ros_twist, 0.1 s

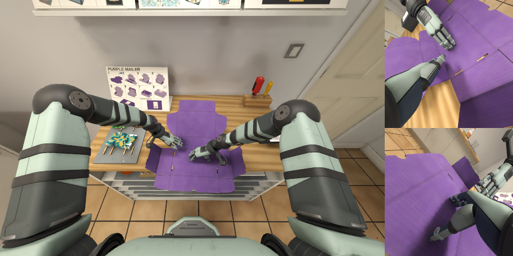R 449 -42 863, 1 3 -100, 5 100 3, 81, tips 12 -9 104, 18 90 104, 3 91 105, -10 91 102. L 499 140 911, -7 28 -96, -21 93 29, 25, tips 47 -87 62, 22 -121 81, 4 -128 86, -14 -122 81. Base. Head 0 50. Camera 129 -2 1521, 64 0 -77, 0 -100 0

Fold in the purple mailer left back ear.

right_twist: {linear: {x: 0.009, y: -0.002, z: 0.085}, angular: {x: 0.00, y: 0.00, z: 0.00}}
right_gripper: {position: 0.081}
right_thumb: {thumb_x: 0.000, thumb_y: 0.000, thumb_z: 0.000}
right_index: {index_x: 0.000, index_y: 0.000, index_z: 0.000}
right_middle: {middle_x: 0.000, middle_y: 0.000, middle_z: 0.000}
right_ring: {ring_x: 0.000, ring_y: 0.000, ring_z: 0.000}
left_twist: {linear: {x: -0.032, y: 0.019, z: 0.078}, angular: {x: -0.12, y: 0.00, z: -0.20}}
left_gripper: {position: 0.025}
left_thumb: {thumb_x: 0.000, thumb_y: 0.000, thumb_z: 0.000}
left_index: {index_x: 0.000, index_y: 0.000, index_z: 0.000}
left_middle: {middle_x: 0.001, middle_y: -0.006, middle_z: -0.017}
left_ring: {ring_x: 0.000, ring_y: 0.000, ring_z: 0.000}
cmd_vel: {linear: {x: 0.000, y: 0.000}, angular: {z: 0.00}}
head: {pan: 0.00, tilt: 0.00}
